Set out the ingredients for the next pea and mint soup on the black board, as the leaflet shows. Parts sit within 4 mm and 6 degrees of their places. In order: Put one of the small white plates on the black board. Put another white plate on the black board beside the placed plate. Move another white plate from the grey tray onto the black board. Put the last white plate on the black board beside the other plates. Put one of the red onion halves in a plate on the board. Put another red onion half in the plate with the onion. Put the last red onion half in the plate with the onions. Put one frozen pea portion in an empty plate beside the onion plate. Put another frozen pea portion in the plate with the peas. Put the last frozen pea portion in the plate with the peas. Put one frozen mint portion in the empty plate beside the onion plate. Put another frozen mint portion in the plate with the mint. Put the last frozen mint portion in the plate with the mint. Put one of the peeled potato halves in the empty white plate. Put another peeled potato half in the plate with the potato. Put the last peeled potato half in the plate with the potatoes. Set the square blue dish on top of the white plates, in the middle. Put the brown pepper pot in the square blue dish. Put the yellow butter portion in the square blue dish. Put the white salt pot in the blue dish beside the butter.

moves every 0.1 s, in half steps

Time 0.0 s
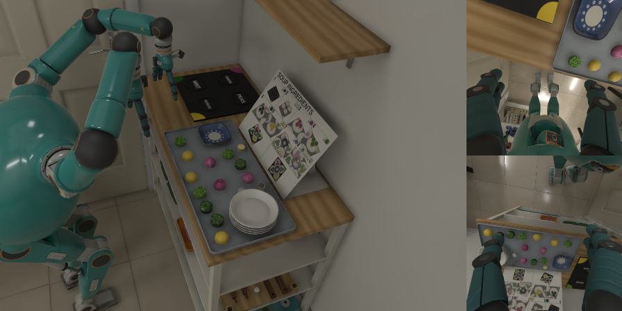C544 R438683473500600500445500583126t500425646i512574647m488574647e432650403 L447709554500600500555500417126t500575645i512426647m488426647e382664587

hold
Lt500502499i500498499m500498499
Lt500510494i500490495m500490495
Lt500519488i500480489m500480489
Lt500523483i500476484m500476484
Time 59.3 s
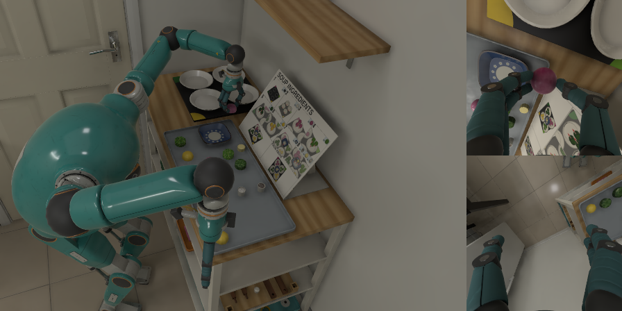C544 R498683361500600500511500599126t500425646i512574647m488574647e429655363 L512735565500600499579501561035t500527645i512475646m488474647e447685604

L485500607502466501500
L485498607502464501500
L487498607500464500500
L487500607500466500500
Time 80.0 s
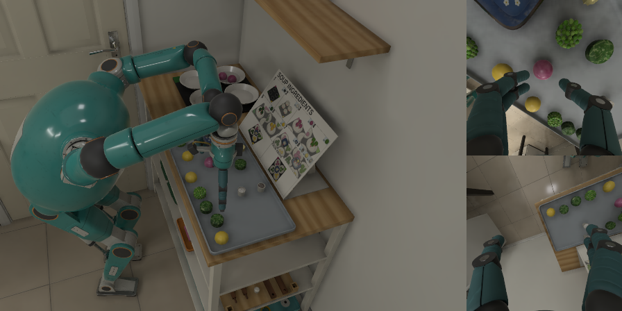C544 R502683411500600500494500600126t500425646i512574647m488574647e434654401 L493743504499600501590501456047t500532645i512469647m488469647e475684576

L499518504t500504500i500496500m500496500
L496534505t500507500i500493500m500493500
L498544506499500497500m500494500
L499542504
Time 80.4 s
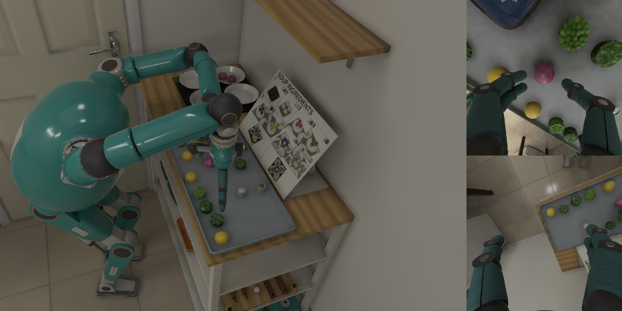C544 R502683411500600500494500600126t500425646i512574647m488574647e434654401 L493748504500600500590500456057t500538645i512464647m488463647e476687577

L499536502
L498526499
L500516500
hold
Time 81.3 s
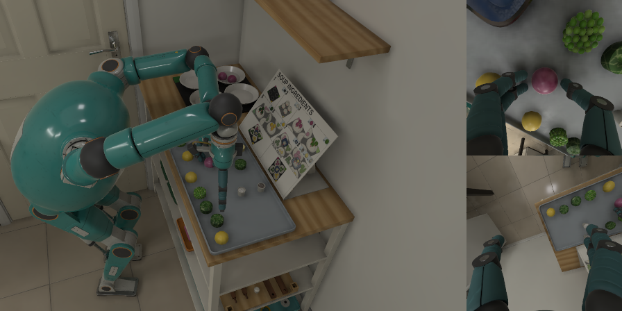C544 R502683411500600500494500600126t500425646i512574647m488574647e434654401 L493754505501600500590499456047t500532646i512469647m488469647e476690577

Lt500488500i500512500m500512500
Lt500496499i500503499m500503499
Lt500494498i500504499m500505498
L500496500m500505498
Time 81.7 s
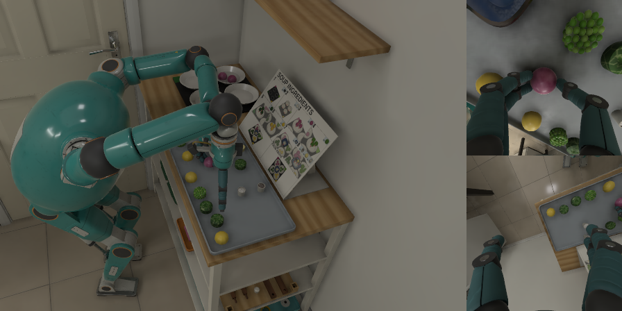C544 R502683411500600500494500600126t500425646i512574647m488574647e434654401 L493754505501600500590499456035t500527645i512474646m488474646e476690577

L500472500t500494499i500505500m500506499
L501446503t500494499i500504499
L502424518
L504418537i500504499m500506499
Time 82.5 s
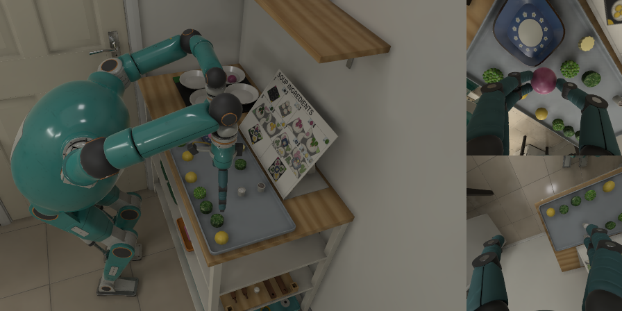C544 R502683411500600500494500600126t500425646i512574647m488574647e434655401 L495735523501600499590499456034t500526645i512475646m488474647e470681594

L512500608
L512500608
L512500608
L514500608
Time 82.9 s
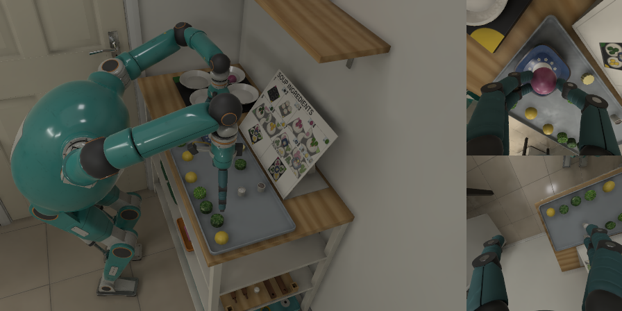C544 R502683411500600500494500600126t500425646i512574647m488574647e434654401 L499735549501600499590499456034t500526645i512475646m488474647e460683611

L512500608
L512500608502498501500
L513500606e451500547
L514500608
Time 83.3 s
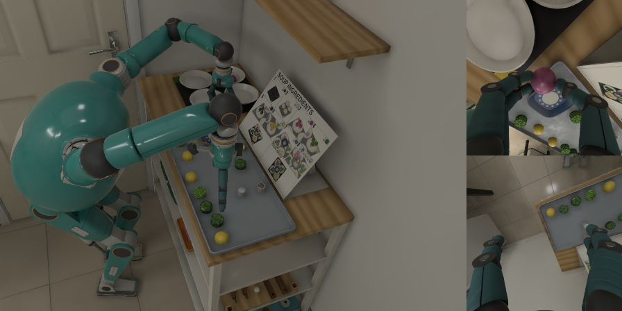C544 R502683411500600500494500600126t500425646i512574647m488574647e434654401 L502735572500600499590499457034t500526645i512475646m488474647e450685623

L512500608
L512500608
L513498606
L512500608502500501500
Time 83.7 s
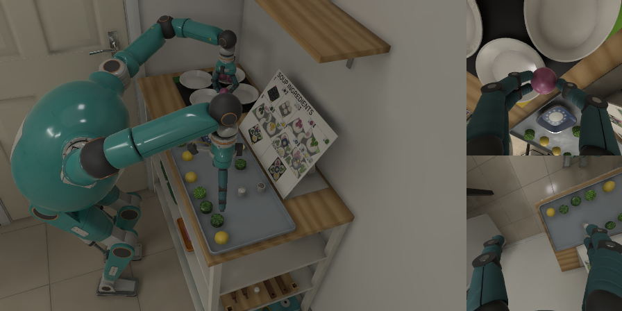C544 R502683411500600500494500600126t500425646i512574647m488574647e434654401 L505735595500600499590499457034t500526645i512475646m488474647e441686631

L512500608
L512500608
L513500606
L513500606e490500505
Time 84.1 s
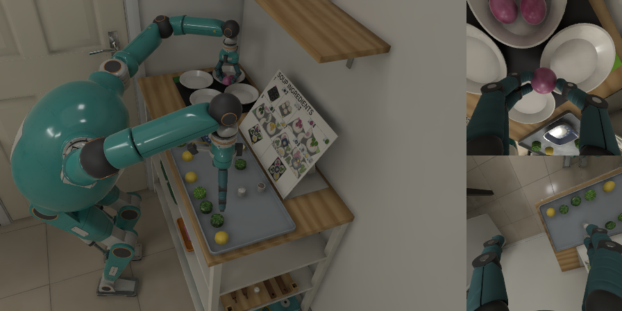C544 R502683411500600500494500600126t500425646i512574647m488574647e434654401 L508735618500600499590500457034t500526645i512475646m488474647e436688634

L513500606e497498501
L511500607
L511502607502500501500
L512504603
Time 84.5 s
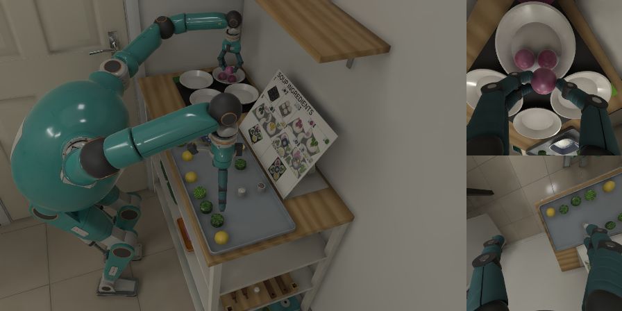C544 R502683411500600500494500600126t500425646i512574647m488574647e434654401 L511735641500600499590500457034t500526645i512475646m488474647e437688634

L512512590
L508522577
L507530549
L505532523
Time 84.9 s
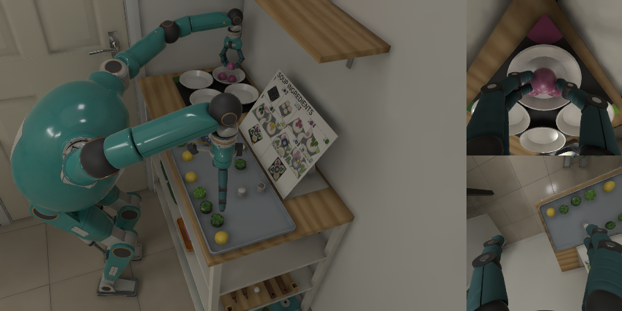C544 R502683411500600500494500600126t500425646i512574647m488574647e434654401 L513739654500600499590500457034t500526645i512475646m488474647e443691631

L502522507
hold
hold
hold
hold
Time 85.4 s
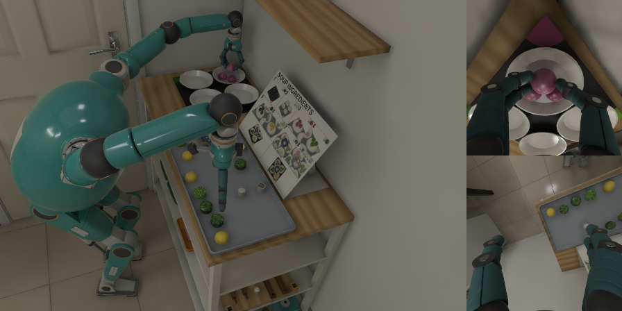C544 R502683411500600500494500600126t500425646i512574647m488574647e434654401 L513742655500600500590500457034t500526645i512475646m488474647e443692631

L502518501
L504536501
L502540501
L502530501
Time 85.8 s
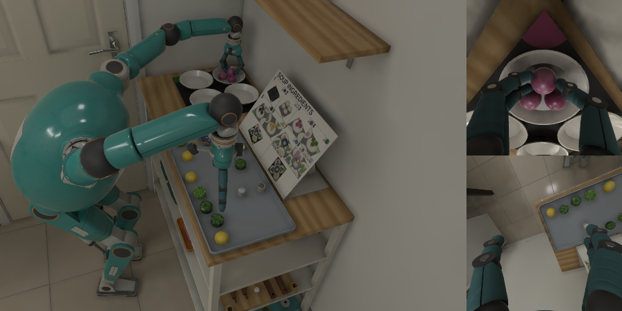C544 R502683411500600500494500600126t500425646i512574647m488574647e434654401 L514748655500600500590500457034t500526645i512475646m488474647e443695632

L500516500
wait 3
Lt500497499i500502499m500503499
Lt500501500i500501500m500501500
Lt500502500i500498500m500498500
Lt500503500i500497500m500497500
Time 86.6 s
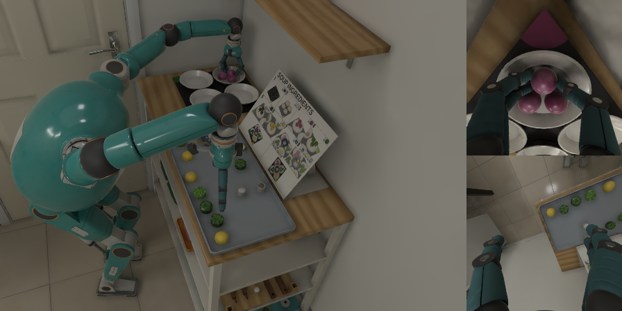C544 R502683411500600500494500600126t500425646i512574647m488574647e434654401 L514750655500600500590500457037t500528645i512475646m488474647e443695632

Lt500503500i500496500m500496500
Lt500504500i500496500m500496500
Li500496500
Lm500498500
L500486500
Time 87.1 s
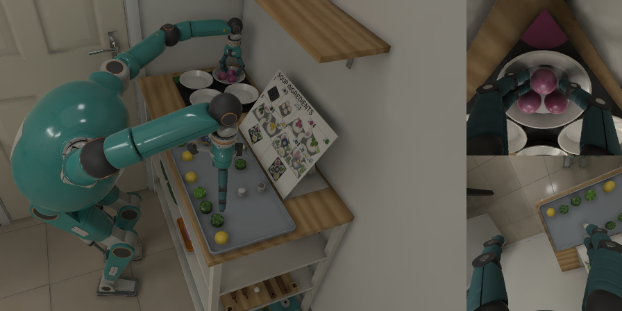C544 R502683411500600500494500600126t500425646i512574647m488574647e434654401 L514750655500600500590500457046t500532645i512469646m488469647e443695632

L501458498
L501438479500498500500
L499436447500494500500
L498450417500490500500
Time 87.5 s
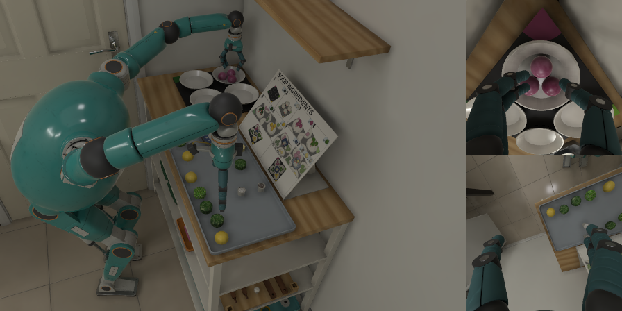C544 R502683411500600500494500600126t500425646i512574647m488574647e434654401 L514739650500600500591500458046t500532645i512469646m488469647e442691632

L500472401500490500500e484478505
L501490391500492500500e489484503
L500498388499492502500e499490497
L500500388497490501500
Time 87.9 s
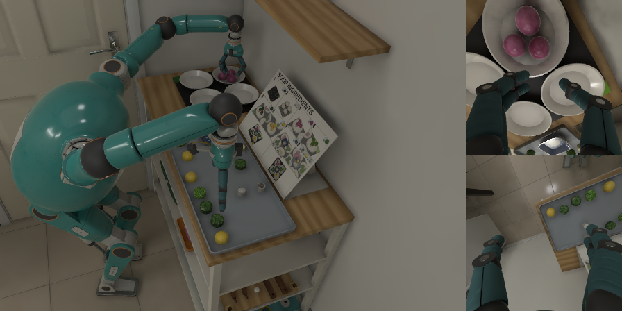C544 R502683411500600500494500600126t500425646i512574647m488574647e434655401 L513735628500600501593500464047t500532645i512469646m488469647e439688632

L500502388498490499500
L500500388498490499500
L500500388498492499500
L500500386497492501500
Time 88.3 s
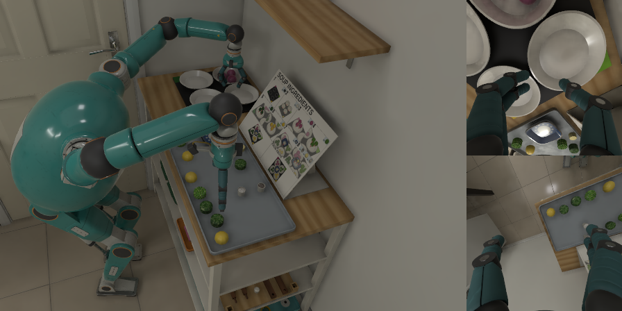C544 R502683411500600500494500600126t500425646i512574647m488574647e435655401 L512735604500600500596500471047t500532645i512469646m488469647e443687630

L500500386499490502500e537494470
L500500388500490500500e539490467
L500500388498492499500e540490463
L498500387498492499500
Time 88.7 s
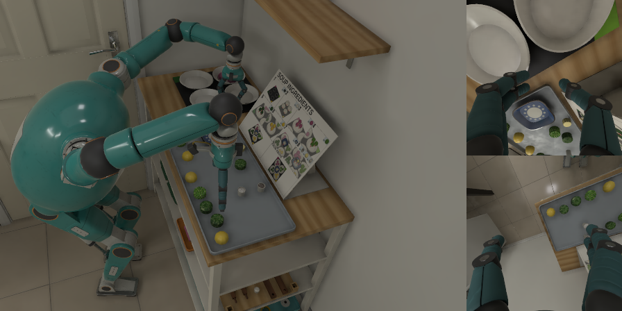C544 R502683411500600500494500600126t500425646i512574647m488574647e434654401 L512735582500600501597500477047t500532645i512469646m488469647e451686622

L498500387500490500500
L500500388500490500500
L500500388497490501500
L500500388497492501500
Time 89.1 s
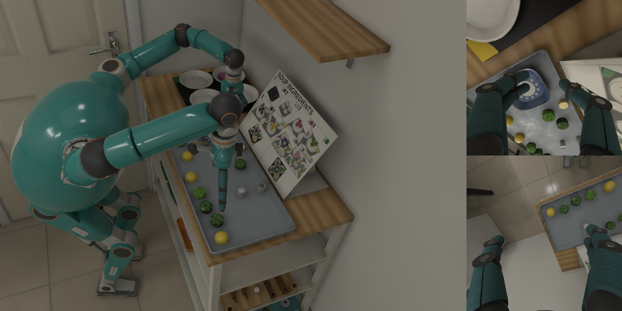C544 R502683411500600500494500600126t500425646i512574647m488574647e434654401 L511735555500600500599500485047t500532645i512469646m488469647e461685611

L500500388498492499500e543490428
L500500388500492500500
L498500387500490500500
L497508396500490500500
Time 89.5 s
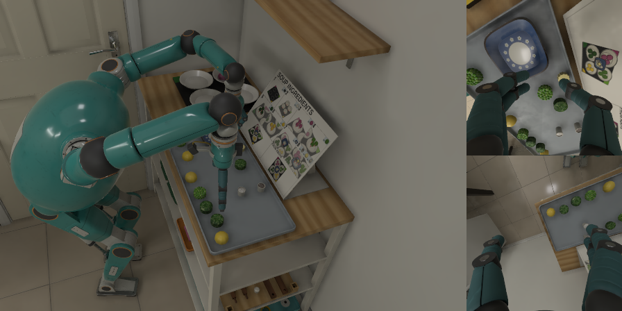C544 R502683411500600500494500600126t500425646i512574647m488574647e434654401 L510735531499600500600501491047t500532645i512469646m488469647e470683594

L500516407498492499500
L500526432498494499500
L500534462
L501532485500498500500
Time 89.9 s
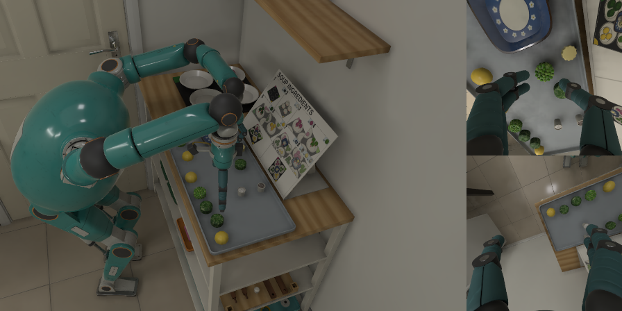C544 R502683411500600500494500600126t500425646i512574647m488574647e434654401 L510740516499600500600501496047t500532645i512469646m488469647e475686582

hold
hold
hold
hold
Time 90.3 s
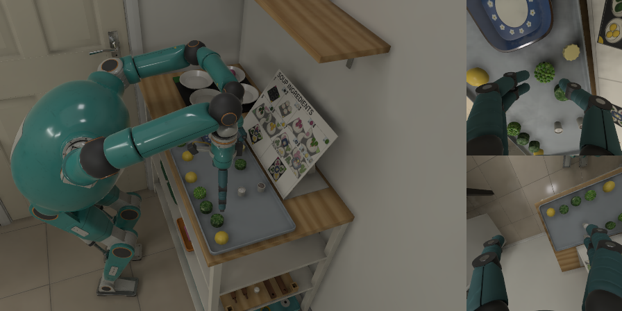C544 R502683411500600500494500600126t500425646i512574647m488574647e434654401 L510742516499600500600501496047t500532645i512469646m488469647e475687582

L500518500t500507500i500493500m500493500
L501536498499500497500
L500546500
L500544500
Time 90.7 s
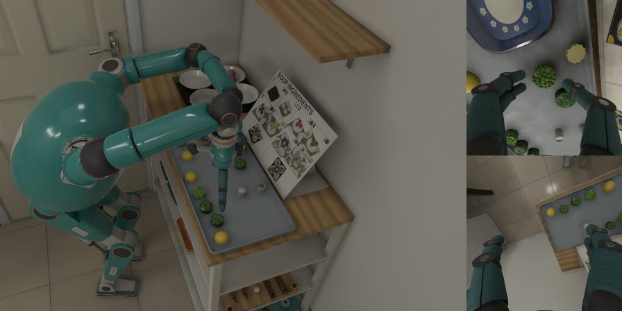C544 R502683411500600500494500600126t500425646i512574647m488574647e434654401 L510749516500600500600500496058t500538645i512463646m488463647e475690582

L500536500
L498526499
L498514499
hold
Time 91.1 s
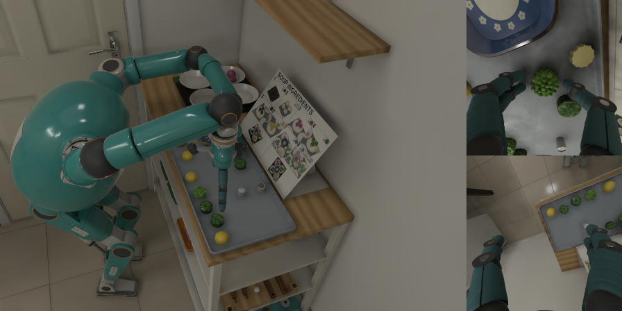C544 R502683411500600500494500600126t500425646i512574647m488574647e434654401 L510754516500600500600500496060t500539645i512462646m488462647e476693583

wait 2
Lt500492500i500508500m500508500
Lt500488500i500512500m500512500
Lt500488500i500512500m500512500
Lt500498500i500502500m500502500
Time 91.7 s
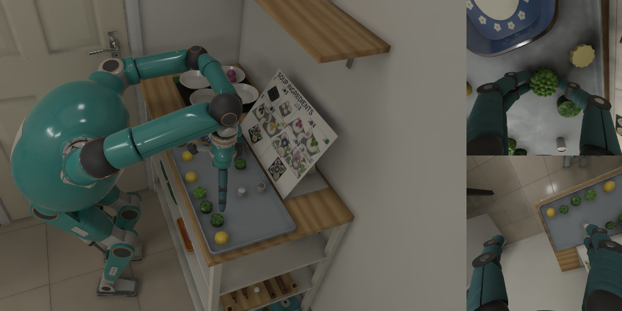C544 R502683411500600500494500600126t500425646i512574647m488574647e434654401 L510754516500600500600500496041t500529645i512472647m488471647e476693583

Lt500495499i500503499m500504499
Lt500494498i500504499m500505498
L500486500t500493498i500505499
L500462500500498500500t500494499m500506499
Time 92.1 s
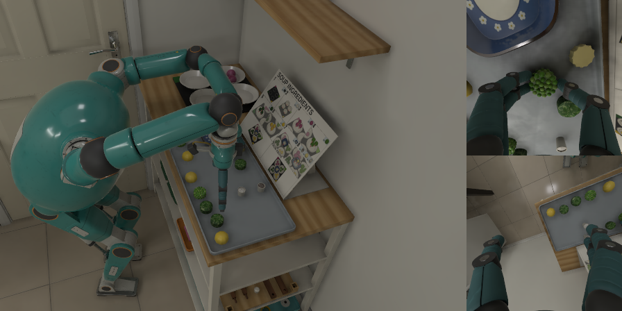C544 R502683411500600500494500600126t500425646i512574647m488574647e434654401 L510754516500600500600500496038t500528645i512473646m488472646e476692583

L501436509e491460503
L501418523500498500500
L502424549500498500500
L504448577500498500500
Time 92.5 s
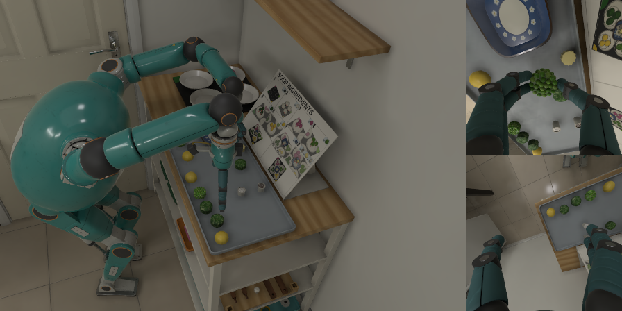C544 R502683411500600500494500600126t500425646i512574647m488574647e434654401 L510738521501600499600499498038t500528645i512473646m488472647e473684586

L505476599500496500500
L502490606
L502498606502498501500
L505500605502498501500
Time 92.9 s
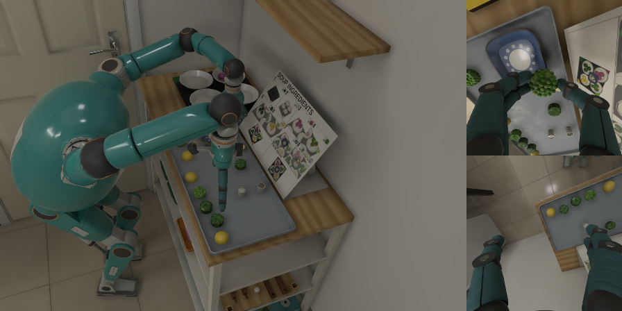C544 R502683411500600500494500600126t500425646i512574647m488574647e434654401 L511735543501600500600499500038t500528645i512473646m488472647e466684602

L509500606502496501500
L511500607
L513500606500498500500
L516502604500496500500e463498542
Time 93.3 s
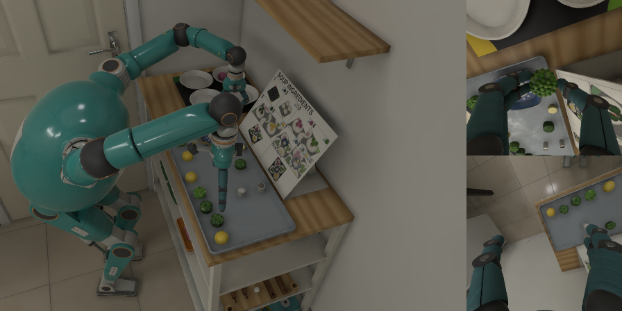C544 R502683411500600500494500600126t500425646i512574647m488574647e434654401 L514735565501600500600499502038t500528645i512473646m488472647e458685615

L517500605e467500535
L518498603502498501500e473506529
L520500604502498501500e477506524
L522500604500496500500
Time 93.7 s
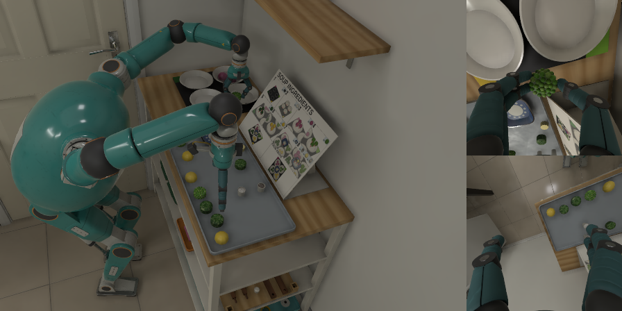C544 R502683411500600500494500600126t500425646i512574647m488574647e434655401 L518735587500600500600500504038t500528645i512473646m488472647e452686622

L520502604
L521504602502498501500
L519508595502498501500
L517516582502496501500
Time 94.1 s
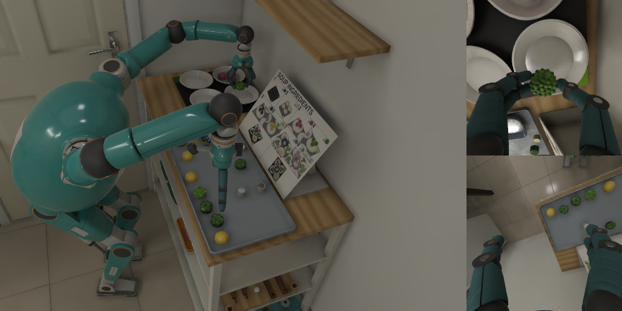C544 R502683411500600500494500600126t500425646i512574647m488574647e434655401 L523736609500600500600500506038t500528645i512473646m488472647e450688624

L511524561
L508534532
L504530512
L501514503501500498500
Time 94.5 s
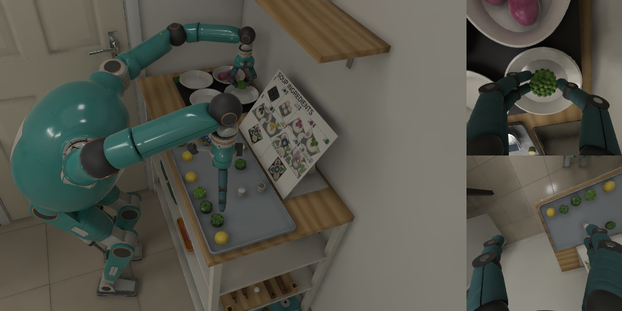C544 R502683411500600500494500600126t500425646i512574647m488574647e434655401 L525742618500600500600500507038t500528645i512473646m488472647e451691624

hold
hold
hold
hold
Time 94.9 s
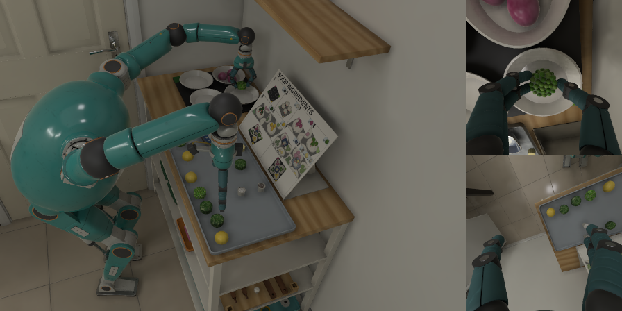C544 R502683411500600500494500600126t500425646i512574647m488574647e434655401 L525742618500600500600500507038t500528645i512473646m488472647e451691625

L500518500
L497534501
L497538503
L499528502
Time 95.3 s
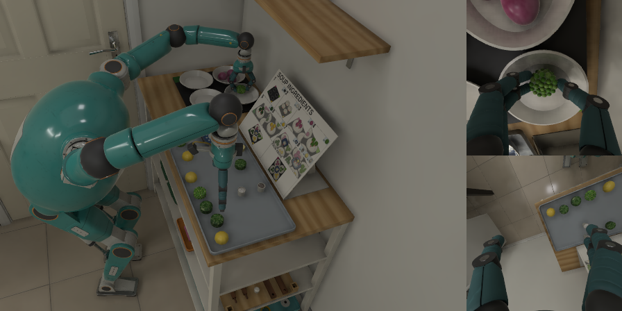C544 R502683411500600500494500600126t500425646i512574647m488574647e434655401 L525749618500600500600500507038t500528645i512473646m488472647e450693626

L500516500
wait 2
Lt500495499i500503500m500504500
Lt500498500i500501500m500501500
Lt500501500i500499500m500499500
Lt500502500i500498500m500498500
Lt500503500i500497500m500497500
hold
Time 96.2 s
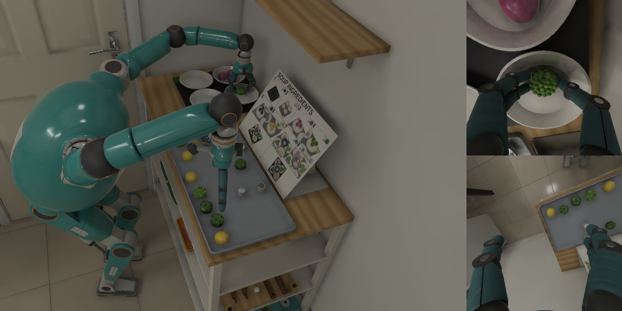C544 R502683411500600500494500600126t500425646i512574647m488574647e434655401 L525750618500600500600499507042t500530646i512471646m488471647e450694626

Lt500502500
Li500499500
L500496500i500499500
L500474500500502500500
L497448495500508500500
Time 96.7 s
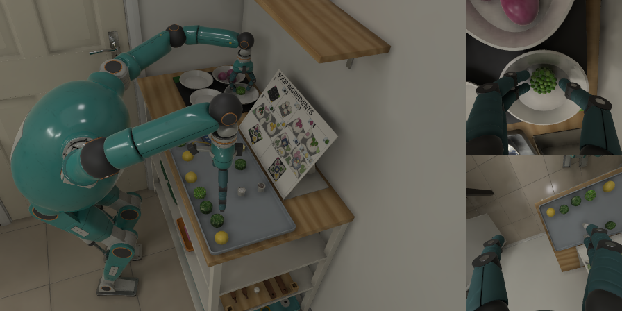C544 R502683411500600500494500600126t500425646i512574647m488574647e434655401 L525746618501600500600499506046t500532646i512469646m488469647e450693626

L485436476500520500500
L470440456500530500500
L458458437500536500500e475474513
L450480428499536502500e472478514
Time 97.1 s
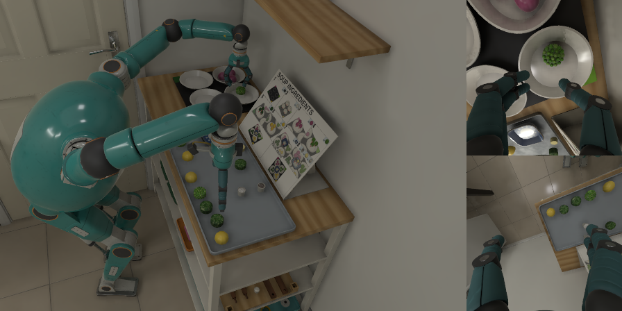C544 R502683411500600500494500600126t500425646i512574647m488574647e434655401 L517735608501600500599499484046t500532646i512469646m488469647e446688627

L448494423499536502500e477488513
L446498421499536502500
L446500421499538502500
L448500421497538501500
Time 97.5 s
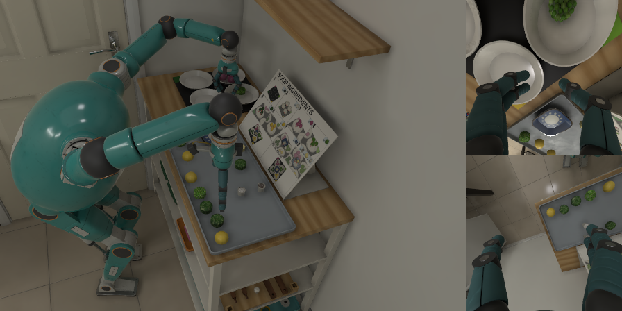C544 R502683411500600500494500600126t500425646i512574647m488574647e434654401 L505735591500600501590500457046t500532646i512469646m488469647e442686630

L448500421497536501500
L446500421500536500500
L446500421500536500500
L448500421499536502500
